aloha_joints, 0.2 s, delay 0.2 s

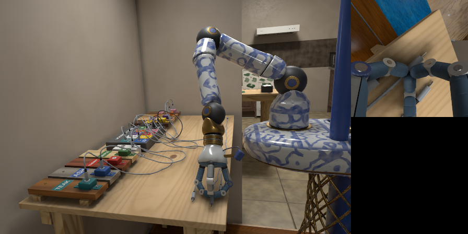R joints 4 56 51 128 56 -13 -61, 321 363 7, -1 54 -84, 87 42 26, 5, tips 0 -11 132, 8 5 130, -9 6 133. Torso joints 579. Base. Camera 248 987 395, 25 -94 -23, -97 -24 -6
[0.067, 0.972, 0.892, 2.240, 0.978, -0.222, -1.069, 0.03, 0.000, -0.011, 0.132, 0.008, 0.005, 0.130, -0.009, 0.006, 0.133, 0.579, 0.000, 0.000, 0.000]

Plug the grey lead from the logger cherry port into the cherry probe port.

[0.041, 0.863, 0.871, 2.253, 1.046, -0.144, -1.064, 0.00, 0.000, -0.008, 0.131, 0.006, 0.003, 0.130, -0.005, 0.003, 0.130, 0.579, 0.000, 0.000, 0.000]
